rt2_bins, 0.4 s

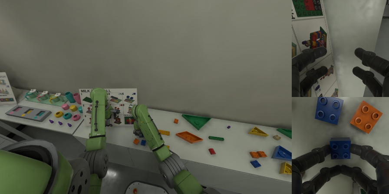R 448 113 21, 0 0 -100, -24 97 0, 25, tips 18 -20 146, 18 21 146, -18 5 141, -18 -5 141. L 443 330 115, 0 0 -100, -100 -3 0, 44, tips 18 30 146, 18 -30 146, -18 -30 146, -18 30 146. Base. Camera 114 17 722, 71 13 -70, 18 -98 0

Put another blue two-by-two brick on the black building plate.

0 128 128 138 128 128 128 235 128 128 128 128 128 128 128 128 128 128 128 128 128 128 128 128 128 128 166 128 128 128 128 128 128 128 128 128 128 128 128 128 128 128
